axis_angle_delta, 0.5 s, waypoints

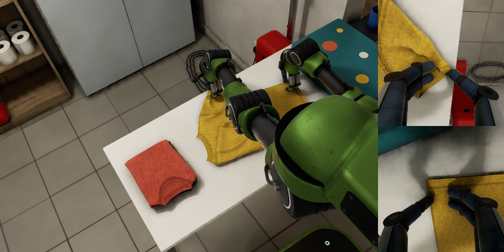R 613 -228 18, 0 0 -100, -98 21 0, 22, tips 0 -20 146, 12 19 147, -12 19 147. L 757 28 18, 0 0 -100, 100 -5 0, 22, tips 0 21 146, 12 -19 146, -12 -19 146. Base. Camera -92 488 1136, 55 -22 -81, -51 -85 -12

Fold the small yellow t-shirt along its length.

right position: -0.7 0.1 -0.2; gripper: 0.5; thumb: 0.0 0.9 0.0; index: 0.0 -0.8 0.0; middle: 0.0 -0.8 0.0
left position: -0.8 0.1 -0.2; rotation: -0.81 0.32 0.49 0.1; gripper: 0.3; thumb: 0.0 -1.1 0.0; index: 0.0 0.9 0.0; middle: 0.0 1.0 0.1
base: 0.0 0.1 0.0
